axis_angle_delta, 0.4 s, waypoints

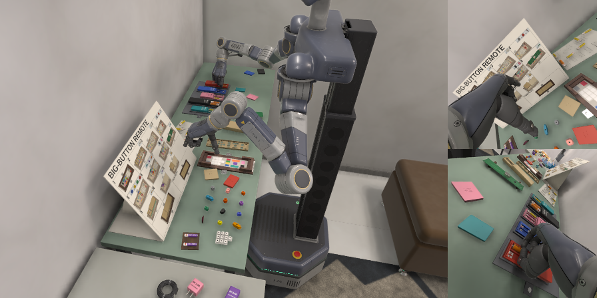R 468 -474 14, 0 1 -100, 0 100 1, 0, tips 17 43 102, 19 56 107, 7 44 65, -10 41 58, -22 41 52. L 388 329 203, 1 0 -100, -99 10 -1, 72, tips 15 12 123, 15 -106 124, 6 -44 74, -10 -40 66, -22 -39 60. Base. Camera 164 1177 915, 13 -76 -63, -98 -19 3

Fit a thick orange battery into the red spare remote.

right position: 0.0 0.1 1.4; rotation: -0.44 -0.49 0.75 0.7; gripper: 0.2; thumb: 0.0 -0.9 0.5; index: -0.1 0.4 0.1; middle: 0.0 -0.2 0.7; ring: 0.0 -0.2 0.5; little: 0.0 -0.1 0.5
left position: 0.1 -0.2 0.1; rotation: -0.69 0.63 -0.37 0.4; gripper: 7.1; thumb: 0.0 0.0 0.0; index: 0.0 -0.1 0.0; middle: 0.0 0.0 0.0; ring: 0.0 0.0 0.0; little: 0.0 0.0 0.0
base: 0.0 0.0 0.0
